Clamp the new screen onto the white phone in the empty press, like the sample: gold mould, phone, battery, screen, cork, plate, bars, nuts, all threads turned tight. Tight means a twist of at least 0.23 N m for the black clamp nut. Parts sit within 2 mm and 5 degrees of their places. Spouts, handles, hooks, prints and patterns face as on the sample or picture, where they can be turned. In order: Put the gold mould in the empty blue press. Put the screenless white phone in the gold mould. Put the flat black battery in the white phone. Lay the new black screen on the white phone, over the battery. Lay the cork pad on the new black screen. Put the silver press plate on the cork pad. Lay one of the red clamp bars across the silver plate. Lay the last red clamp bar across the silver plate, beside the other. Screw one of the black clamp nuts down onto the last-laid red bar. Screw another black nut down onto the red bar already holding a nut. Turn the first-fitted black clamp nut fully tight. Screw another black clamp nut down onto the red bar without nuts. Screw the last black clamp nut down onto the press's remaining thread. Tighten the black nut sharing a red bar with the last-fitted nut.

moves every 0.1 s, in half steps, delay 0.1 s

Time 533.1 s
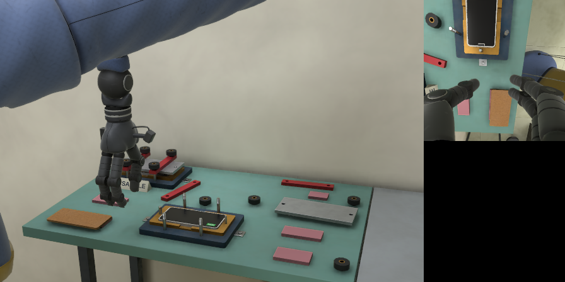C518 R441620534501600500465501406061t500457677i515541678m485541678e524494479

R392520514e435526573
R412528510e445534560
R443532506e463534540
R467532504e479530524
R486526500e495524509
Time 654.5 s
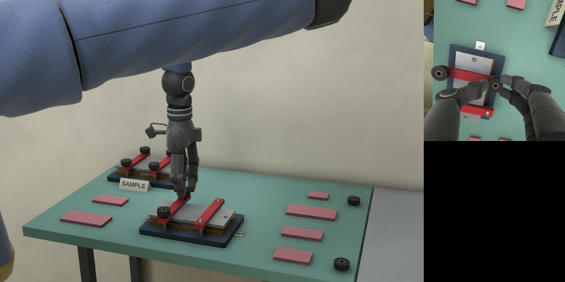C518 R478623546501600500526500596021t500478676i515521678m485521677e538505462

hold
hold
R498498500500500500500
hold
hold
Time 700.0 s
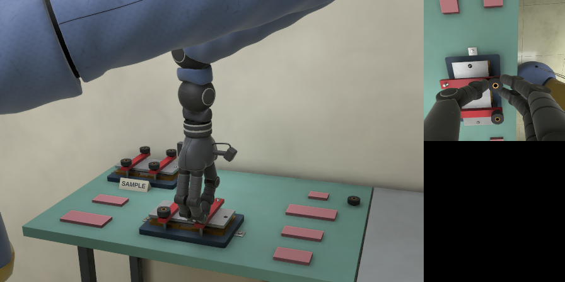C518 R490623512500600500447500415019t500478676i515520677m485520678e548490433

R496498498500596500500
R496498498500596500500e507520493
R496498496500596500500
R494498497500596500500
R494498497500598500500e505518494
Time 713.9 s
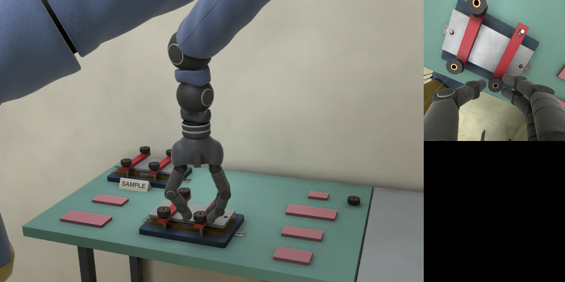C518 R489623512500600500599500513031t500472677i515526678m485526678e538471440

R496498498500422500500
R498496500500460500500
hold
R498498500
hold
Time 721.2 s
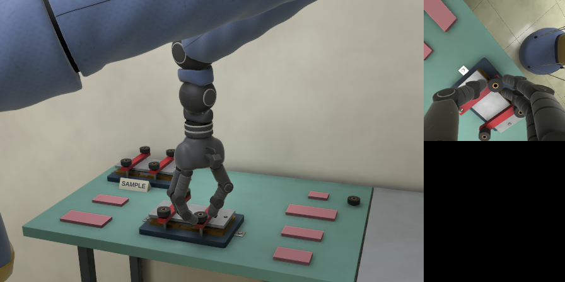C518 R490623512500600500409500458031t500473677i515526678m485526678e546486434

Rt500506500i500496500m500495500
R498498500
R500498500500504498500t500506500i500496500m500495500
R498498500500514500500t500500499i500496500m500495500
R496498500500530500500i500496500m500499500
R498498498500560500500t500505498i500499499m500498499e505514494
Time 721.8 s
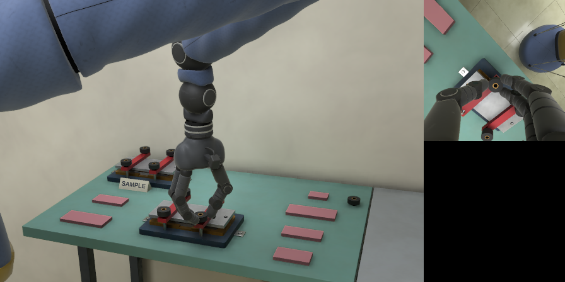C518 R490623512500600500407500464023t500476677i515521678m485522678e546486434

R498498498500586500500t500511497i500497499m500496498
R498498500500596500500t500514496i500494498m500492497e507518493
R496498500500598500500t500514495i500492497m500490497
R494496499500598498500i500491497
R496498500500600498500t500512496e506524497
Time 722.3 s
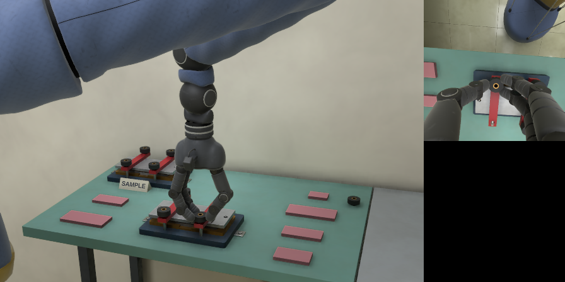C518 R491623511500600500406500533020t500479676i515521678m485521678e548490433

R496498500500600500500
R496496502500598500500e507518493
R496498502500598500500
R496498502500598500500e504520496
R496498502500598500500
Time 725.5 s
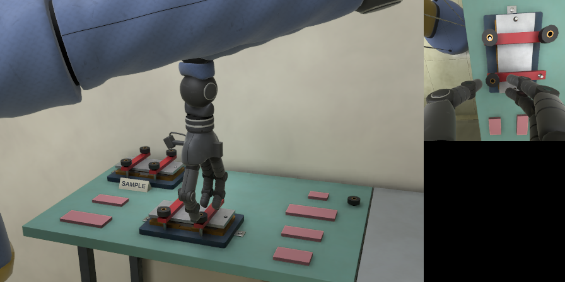C518 R492619513501600501541499591049t500464677i515534678m485535678e550496430

R573484534498434500500e499480488
R582496539500428500500e494474497
R582504541500426500500e494478503
R584504540500424498500e495488506
R582506539500424498500e495492511
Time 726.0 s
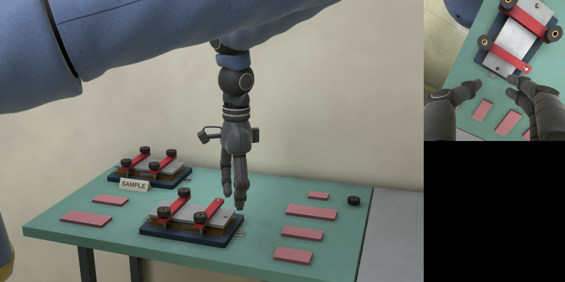C518 R513617522500600500479500598049t500464677i515534678m485535678e549489429

R582506539502424500500e492492517
R584506542502424498500e492492519
R586506540502424498500e489492527
R586506542500422498500
R588506542500422498500
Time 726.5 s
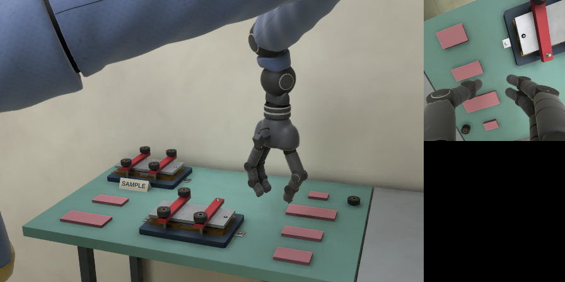C518 R536620533499600500421499562049t500464677i515534678m485535678e546486434

R588508542500420498500
R586508540502422498500e481498548
R586506542502422498500e476496556
R586506542502422498500e475502560
R584506542502422498500e473508565
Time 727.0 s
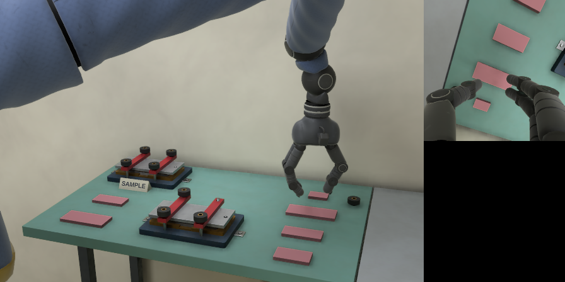C518 R560622544499600500400499494049t500464677i515534678m485535678e541484446

R584508540500424496500e473520565
R580510539500426496500e477536562
R571512534502434498500e488554553
R557514528502444498500e496562540
R542518519500458498500e499566530
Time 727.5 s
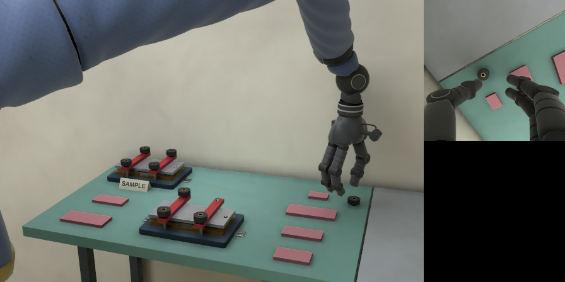C518 R581625554499600500424499435049t500464677i515534678m485535678e535489461

R527518513500468498500e500558522
R513516509500478498500e498546520
R504512504500486498500e501538510
R498506502500492498500e501530508
R498504498500494498500e501526506
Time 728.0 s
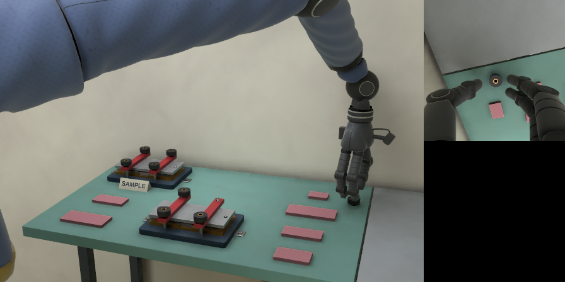C518 R587630557499600500442500419049t500464677i515534678m485535678e535500465

Re499520508
hold
hold
R498498500
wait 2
R496496500
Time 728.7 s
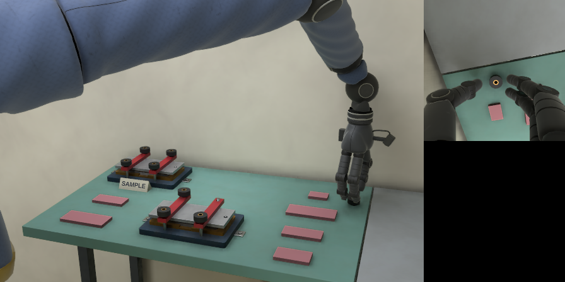C518 R587631557500600500443500418049t500464677i515534678m485535678e536502465

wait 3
R498502500t500504500i500495500m500496500
R496508500t500505500i500494500m500495500e501532508
R496514500t500505500i500494500e504538504
R496516500t500505500i500494500m500495500e504536502
R496514498t500505500i500494500m500495500e501536506
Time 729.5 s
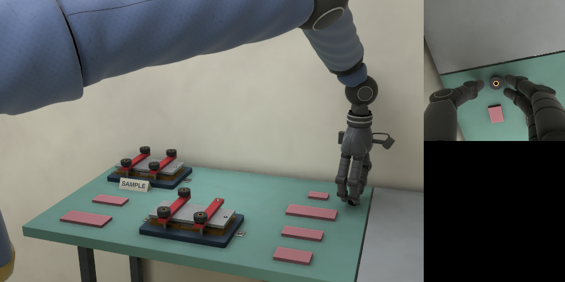C518 R587633557500600500443500418038t500469677i515528678m485530678e537505464

R496506500t500505500i500494500m500495500e499530508
Rt500505500i500494500m500495500
Rt500505500i500494500m500495500
Rt500505500i500494500m500495500
Rt500500499i500499499m500495500
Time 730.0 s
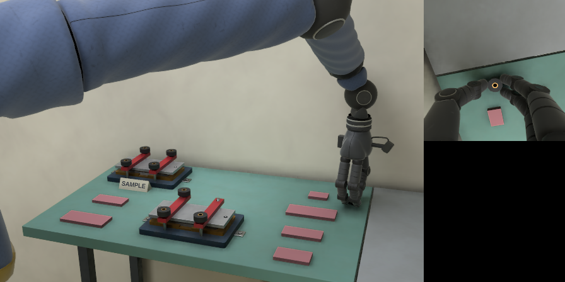C518 R587635557500600500443500418023t500476677i515520679m485522678e538509464

R498498500t500499500m500495500
Rt500504499i500496499m500499500
Rt500509498i500493499m500498499
Rt500511497i500491498m500496498
Rm500495498
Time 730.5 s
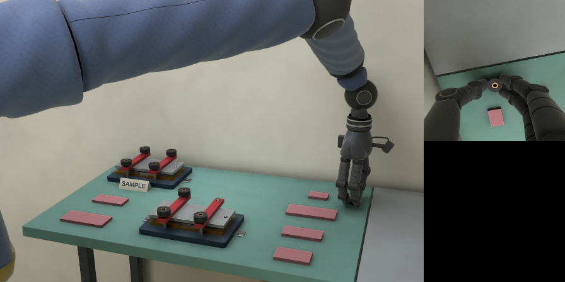C518 R587635557500600500443500418021t500477677i515519679m485520678e538509464

Rm500494498
R496496500
R496488498500494500500
R492478497500484500500e500500500
R476462495500468500500e508496487
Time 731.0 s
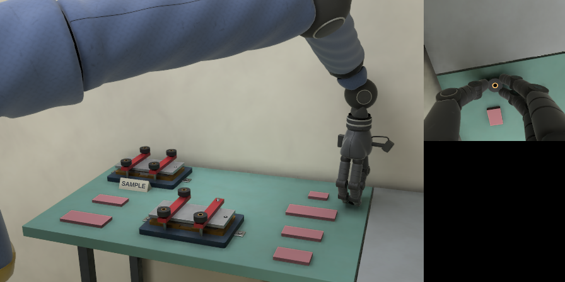C518 R587634557500600500446500416020t500477677i515519679m485520678e538508464

R456454493500452500500e513488473
R433456487500438500500i500491497e511468471
R413464482500428500500t500511497i500490497m500493498e507454471
R400472481498422502500t500512496i500489496m500492497
R398480481498422502500
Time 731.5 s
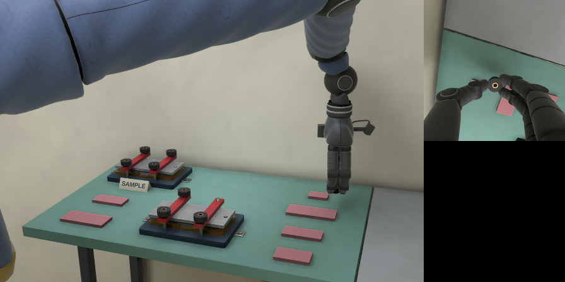C518 R571625554501600501495501400020t500478677i515519679m485520678e541499455

R398484481498422502500e507480477
R398484481500420502500e506484479
R400486479500420502500
R398484479500420502500
R396482480498422502500
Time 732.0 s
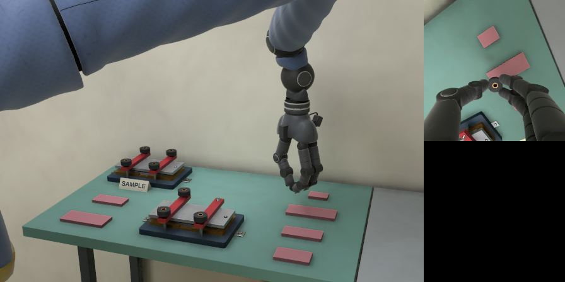C518 R545621548501600501563500422019t500478677i515519679m485520678e542489448

R396484480498422502500
R400484481498422502500
R400484481500422502500
R403486481500426502500
R411488482498432502500e478468518
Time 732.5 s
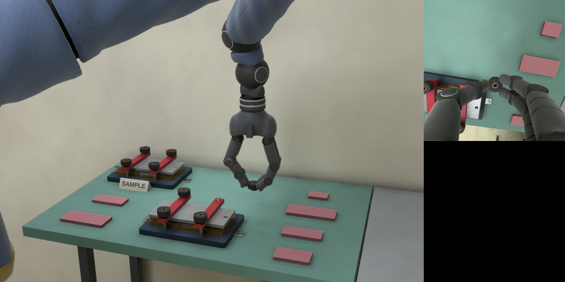C518 R519617543501600501599499484019t500478677i515519679m485520678e537477449

R427494486498444502500e480474520
R441498489500456502500
R457504491500466502500
R467508492500474500500
R476508495500480500500t500510496i500491497m500494498
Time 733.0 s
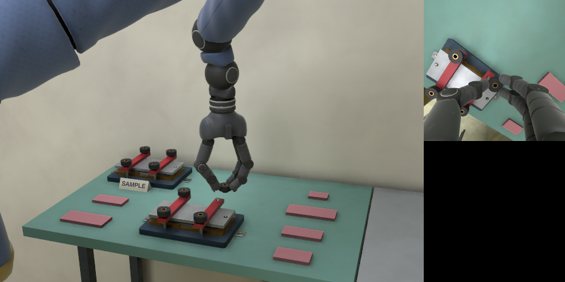C518 R503617539501600500596499528019t500478677i515519679m485520678e533470452

R482508498500484502500t500508497i500492497m500495498
R490508499500490502500
R494506499500494500500
R496504500500496500500
hold
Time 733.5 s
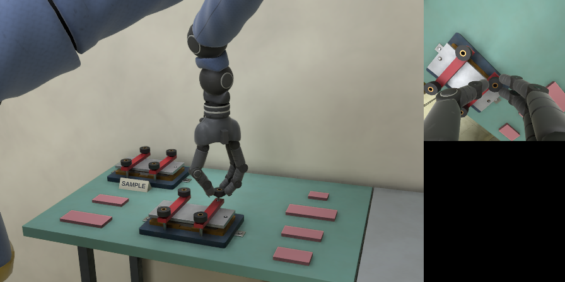C518 R500620539500600500592500538020t500477677i515519679m485520678e532471454

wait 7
R496498500
R494500499500498498500
R492502499
R494502499
R496502500
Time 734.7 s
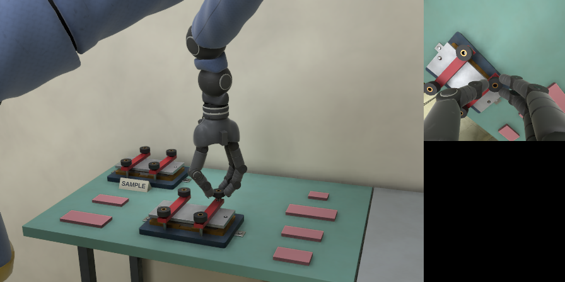C518 R499621539500600501592499539020t500477677i515519679m485520678e532471455

R498504500
hold
R498502500
Rt500510497
Rm500494498
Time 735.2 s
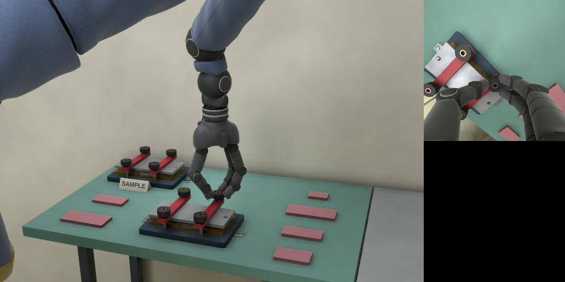C518 R499622539501600501592499539020t500478677i515519678m485520677e532472455

R498498500t500512496i500490497m500493498
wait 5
R498498500500522500500
R498498502500548500500t500513495i500489496m500492497
R498498502500574500500
R498498502500592500500
R498498502500600500500i500489497e519536492
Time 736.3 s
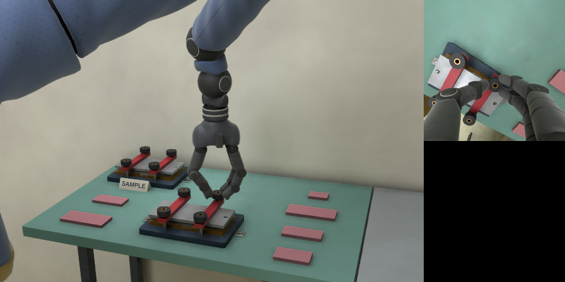C518 R499622539500600501600500509019t500478677i515519678m485520677e534475454

R498498502500602500500
R498500500500604500500
R498498500500604500500e517536490
R498500500500602498500
R496500502500604498500
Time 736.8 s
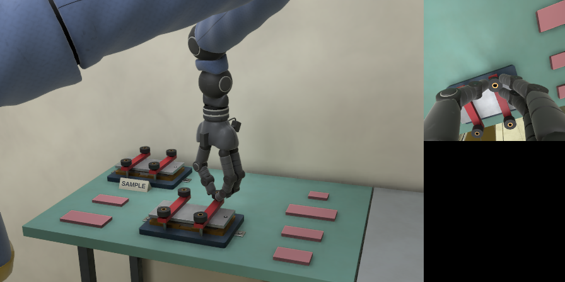C518 R499622539500600500567500425019t500478677i515519679m485519677e539484451

R496498500502604500500e515536490
R498500500502602500500
R498500500500602500500
R496500500500600500500e511534495
R496500500502600500500
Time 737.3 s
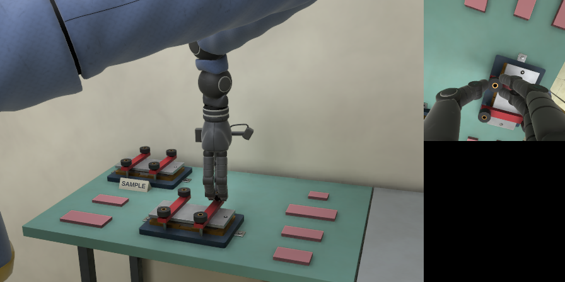C518 R500622539501600501479501402019t500478676i515519679m485520677e542492449

R496498500502598500500
R496500500500598502500e509528495
R496500502500598500500
R496500502500598500500
R496500500502596500500
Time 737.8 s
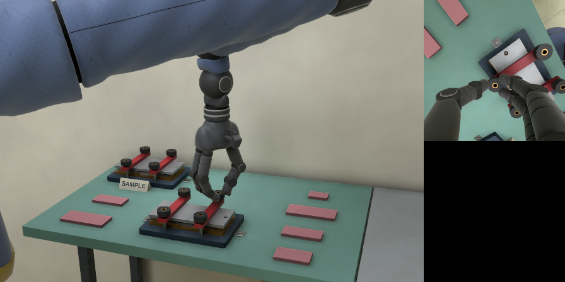C518 R500622539501600500410501457019t500478676i515518679m485519677e545499448

R496500500502598500500e507528495
R496500502500598500500
R494500501500598500500
R494500501502598500500e507528493
R496500502502598500500
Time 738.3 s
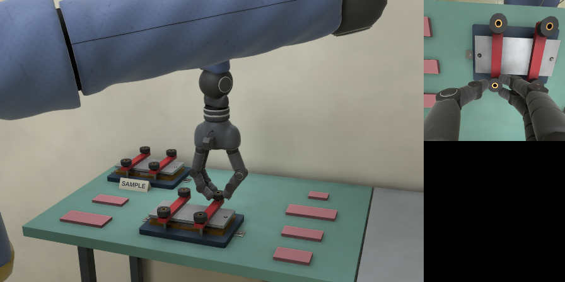C518 R500622539500600500410500544019t500477676i515518679m485519677e546507446

R496498502500596500500
R496500502500594500500e502524500
R494500501500590498500e500500502
R494498501500590498500e498484504
R496500502500590500500e500494500
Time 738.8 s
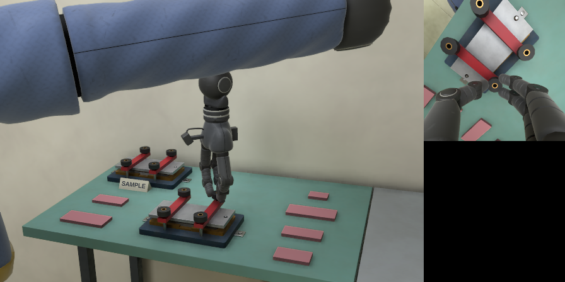C518 R500622538500600500476500597019t500477676i515518678m485519677e547510445

R496500502502592500500
R496500502502594500500
R496500502500582500500e502522500
R496500502500546500500
hold
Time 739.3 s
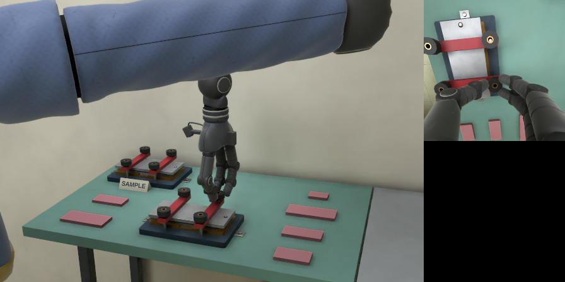C518 R499622538500600501549499587019t500477676i515518678m485519677e547512445

hold
R498498500500500500500
hold
hold
hold
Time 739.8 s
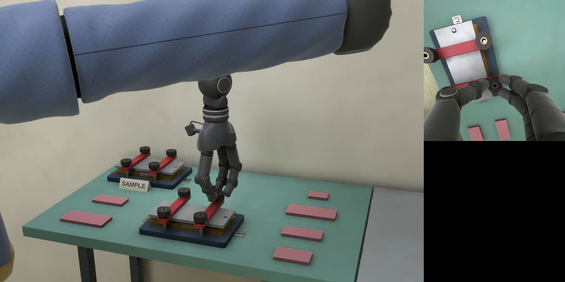C518 R499622539500600501560499580019t500477676i515518679m485519677e548513445

hold
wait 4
R496498500500498500500t500508497i500494498m500496499e498492502
R496500502500492500500t500501500i500499500m500499500e495478506
R496500502500474498500t500499500i500501500m500501500e495476506
R496500502500452498500t500497500i500502500m500503500
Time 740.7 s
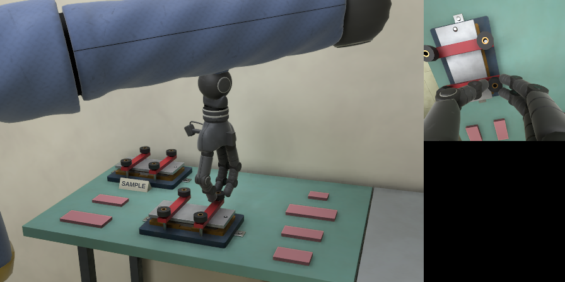C518 R499622539500600501556499583021t500476677i515519679m485520677e547510445

R498500500498430500500t500497500i500504500m500504500
R498498500498412500500t500496500i500504500m500504500
R498498500500404500500t500498500m500504500
R498498500500402500500i500505500m500502500e498480498
R500496498498402500500
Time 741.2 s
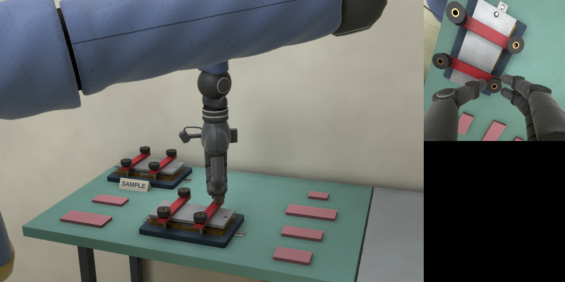C518 R499622539500600501487499599030t500472677i515523679m485525677e546506446

R500496500500402500500m500501501
R498498502500402500500i500500499e493478505
R498498502500402498500
R498496502500402498500
R498496500498402500500e493478505
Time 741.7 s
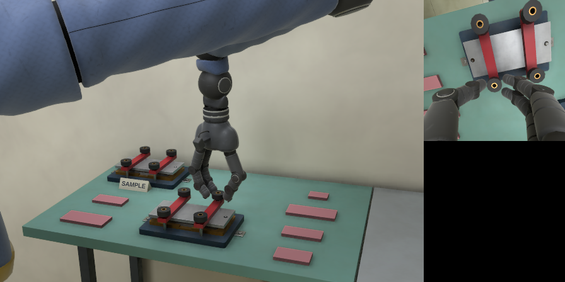C518 R500622539501600501414500551032t500472677i515526678m485526678e544499447

R498498500498402500500
R498496502500402500500e489472509
R498498502500402500500
R498496502500402498500
R498498502500400498500e489474509
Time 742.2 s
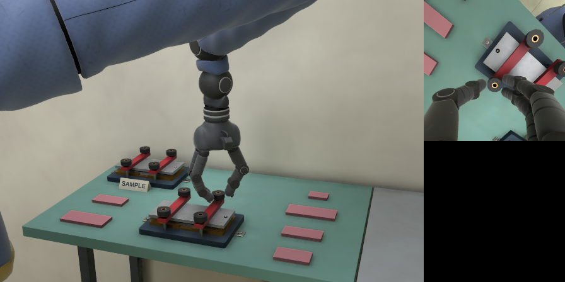C518 R500622539500600501407501464032t500472677i515526678m485526678e542491449

R496498502500398500500
R496496502500396500500e485470510
R496498500498398500500
R498496500500398500500
R496496500500398500500e485472508
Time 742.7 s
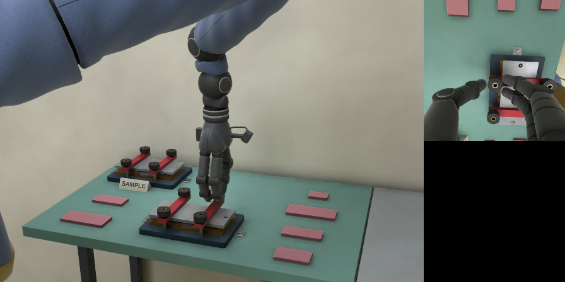C518 R499622539500600500473500404032t500472677i515526678m485526678e538483452

R496498498500398500500
R496496500500398498500
R496496500500398498500e480470514
R496496500500398500500
R496498500498400500500e478470516
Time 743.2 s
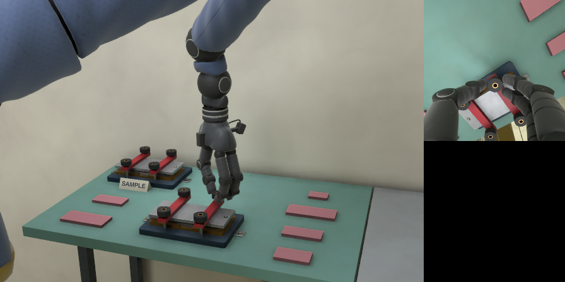C518 R499622539501600501563500422032t500472677i515526678m485526678e533474455

R498498498498398500500
R496496500500396500500
R498496500500398500500e476470513
R498496498500398500500
R498498498500404500500
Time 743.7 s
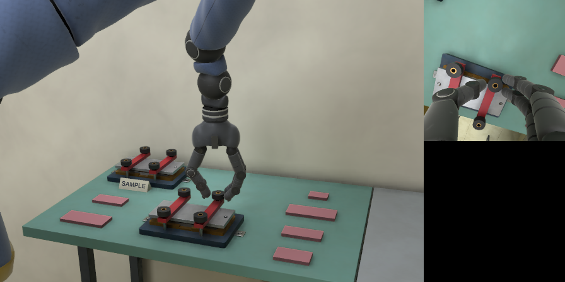C518 R499622539501600500600499504032t500472677i515526678m485526678e527466458

R498498498500440500500
R498498500500478500500
hold
hold
R496496500t500505500i500496500m500495500
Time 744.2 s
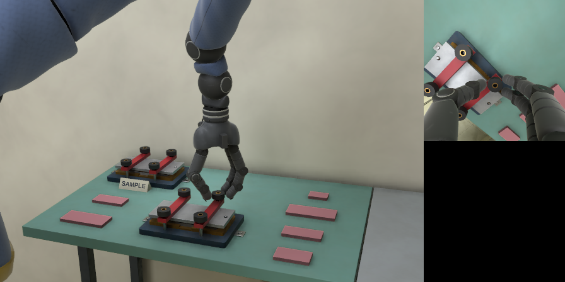C518 R499622539500600501592500540032t500472677i515526678m485526678e524462460

R494496499500504498500e512518497
R494498501500512498500t500505500i500496500m500494500e525534491
R496500502500526500500t500505500i500496500m500494500
R498500500500556502500t500505500i500496500m500499499
R498498502500586500500t500503499i500499500m500497499
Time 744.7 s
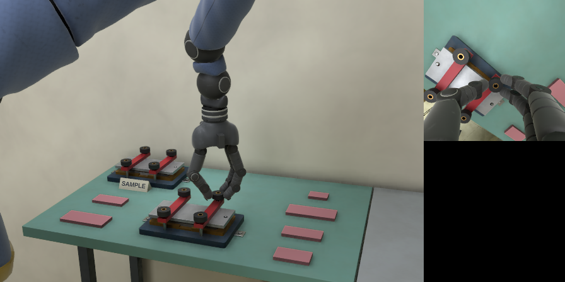C518 R499622539500600501597499526022t500478677i515521678m485522679e527466458

R498500502500600500500t500507496i500496498m500493497
R498500502500604500500t500512495i500492497m500489496
R498498502500604500500t500512495i500491497m500489496e521536490
R498498502500604500500
R498498502500602500500
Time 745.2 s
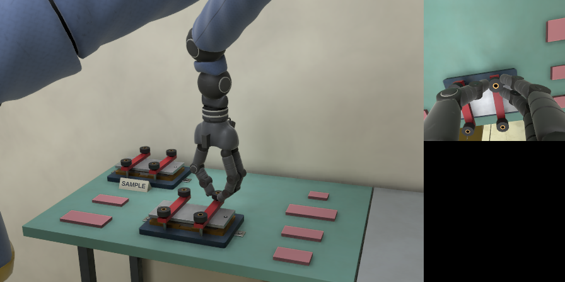C518 R499622539500600501579500439019t500479676i515520677m485521678e533475455

R498498500500604500500e521540490
R498498500500604500500
R498498500500604500500e517534490
R498498500500602500500
R496498500500600498500
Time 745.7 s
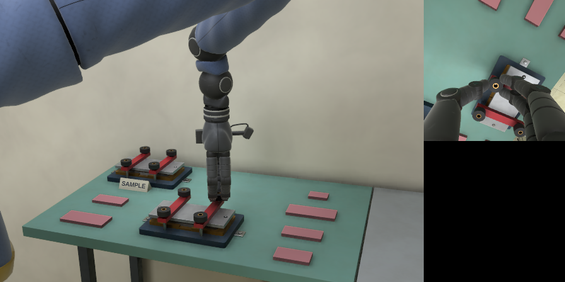C518 R500622540500600500495500400019t500479676i515520677m485521678e538484452

R496498500502598498500e515534492
R496498500502598500500
R496498500500598500500e509522495
R496498500500596500500e504512496
R496498500500592500500
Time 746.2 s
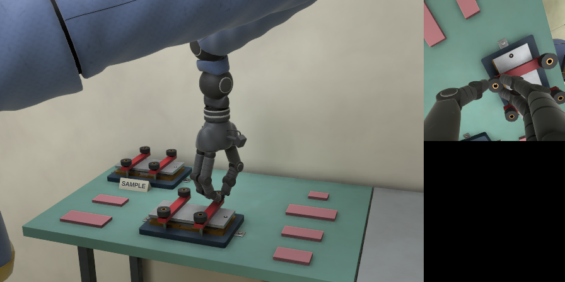C518 R500622539501600500419501442019t500479676i515520677m485520678e542491450

R496498500502592500500e511526491
R496498500502596500500
R494498499500600500500
R494498499500598500500e509530495
R494498499500600500500
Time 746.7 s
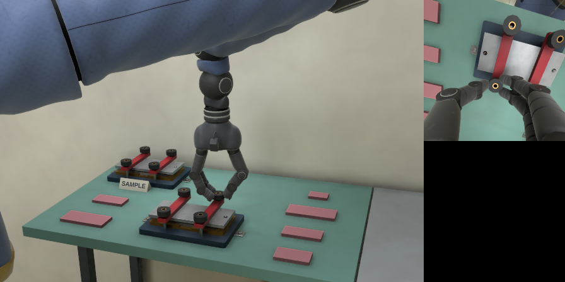C518 R500622538501600500403500525019t500478676i515519677m485520678e544497448

R494498499502598500500e509526491
R494498501502598500500
R494498501500600500500
R494498501500600500500e504528500
R494498501500598500500
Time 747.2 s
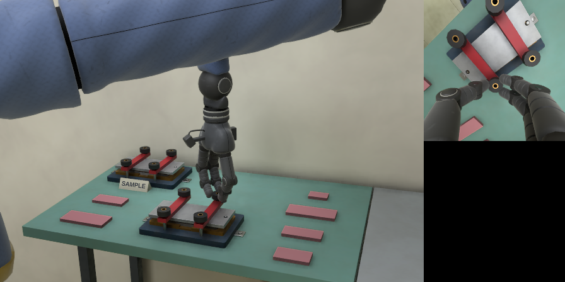C518 R500622538500600500453500588019t500478676i515519677m485520678e546504446

R494498501502598500500
R494498501502600500500e504526496
R494498501500598500500
R494498503500578500500
R494498501500540500500
